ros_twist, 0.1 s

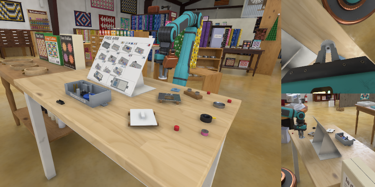R 399 21 60, 0 0 -100, -77 64 0, 17. Base. Camera 1200 398 277, -78 -52 -36, -56 83 4

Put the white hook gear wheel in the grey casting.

twist: {linear: {x: 0.201, y: 0.172, z: 0.096}, angular: {x: 0.00, y: 0.00, z: 0.00}}
gripper: {position: 0.000}
cmd_vel: {linear: {x: 0.000, y: 0.000}, angular: {z: 0.00}}
